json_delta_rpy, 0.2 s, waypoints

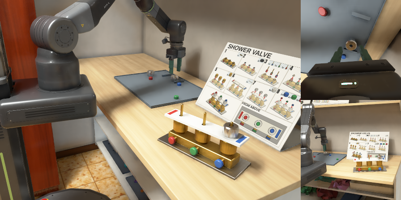R 656 281 869, 0 0 -100, 89 45 0, 54. Base. Camera 53 -951 1258, 33 86 -38, 94 -34 2

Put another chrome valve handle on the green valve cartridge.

{"arm": {"position": {"x": 0.2, "y": 0.0, "z": -5.5}}, "base": {"forward": 0.0, "left": 0.1, "turn_left": 0.0}}
